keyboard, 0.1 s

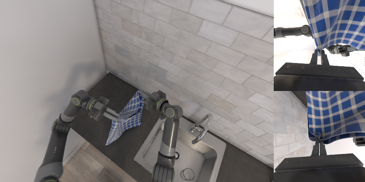R 69 644 427, -64 31 70, -74 0 -68, 3. L -62 646 278, 90 12 -43, 44 -12 89, 11. Camera 1267, 5 83 56, 100 -6 0

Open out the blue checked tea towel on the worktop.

R> d20 r6 s3 e2 z3 L> d21 r6 s3 x5
